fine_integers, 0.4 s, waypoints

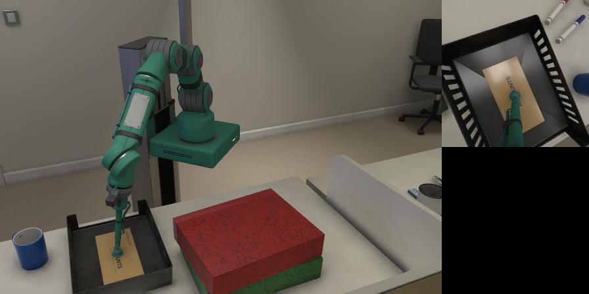R 119 -658 5, -7 -16 -98, -85 -51 15, 40. Camera 770 -1370 824, -36 82 -45, 92 40 -1
11939,-65779,535,25867,-14476,199,4000

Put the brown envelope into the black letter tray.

13755,-65499,4780,25472,-13484,2094,4000
